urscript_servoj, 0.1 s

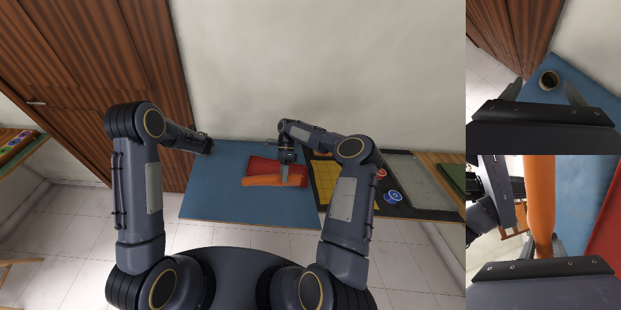R joints 10 66 24 60 -27 110 -65, 459 -177 121, -75 2 -67, 67 -1 -75, 32. L joints -10 49 -9 96 -103 30 -53, 634 222 102, 63 27 -73, 51 -85 12, 85. Torso joints 517. Base. Camera 51 6 747, 64 5 -77, 8 -100 0
servoj([0.1752, 1.1492, 0.4256, 1.0470, -0.4748, 1.9148, -1.1377]) # right
rq_move(182) # right
servoj([-0.1793, 0.8591, -0.1523, 1.6836, -1.8057, 0.5208, -0.9304]) # left
rq_move(58) # left
set_torso([0.517])
set_base([0.000, 0.000, 0.0000])

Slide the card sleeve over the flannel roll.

servoj([0.1748, 1.1486, 0.4257, 1.0477, -0.4749, 1.9135, -1.1372]) # right
rq_move(202) # right
servoj([-0.1752, 0.9080, -0.1537, 1.7159, -2.1266, 0.5583, -0.7372]) # left
set_base([0.000, 0.000, 0.0004])
